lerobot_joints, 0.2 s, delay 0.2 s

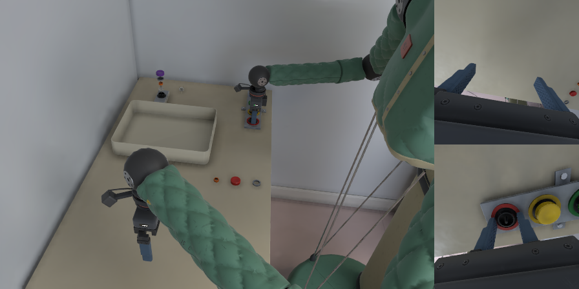R joints -14 41 -5 114 38 -91 19, 493 -457 831, 0 0 -100, 0 -100 0, 39. L joints 47 57 -54 108 68 -94 43, 716 368 1075, 0 0 -100, 0 -100 0, 110. Torso joints 916. Base. Camera 543 867 1803, 6 -75 -65, -99 -12 4
{"right_j1.pos": -14.1, "right_j2.pos": 41.3, "right_j3.pos": -4.8, "right_j4.pos": 113.7, "right_j5.pos": 38.2, "right_j6.pos": -91.0, "right_j7.pos": 18.7, "right_grip.pos": 35, "left_j1.pos": 46.8, "left_j2.pos": 57.0, "left_j3.pos": -54.1, "left_j4.pos": 107.6, "left_j5.pos": 68.4, "left_j6.pos": -94.2, "left_j7.pos": 42.5, "left_grip.pos": 100, "t1.pos": 916.2, "forward.pos": 0.0, "left.pos": 0.0, "turn_left.pos": 0.0}

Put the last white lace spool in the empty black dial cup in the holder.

{"right_j1.pos": -12.6, "right_j2.pos": 42.4, "right_j3.pos": -3.8, "right_j4.pos": 114.8, "right_j5.pos": 40.1, "right_j6.pos": -93.4, "right_j7.pos": 18.9, "right_grip.pos": 35, "left_j1.pos": 46.8, "left_j2.pos": 57.0, "left_j3.pos": -54.1, "left_j4.pos": 107.6, "left_j5.pos": 68.3, "left_j6.pos": -94.2, "left_j7.pos": 42.5, "left_grip.pos": 100, "t1.pos": 916.2, "forward.pos": 0.0, "left.pos": 0.0, "turn_left.pos": 0.0}
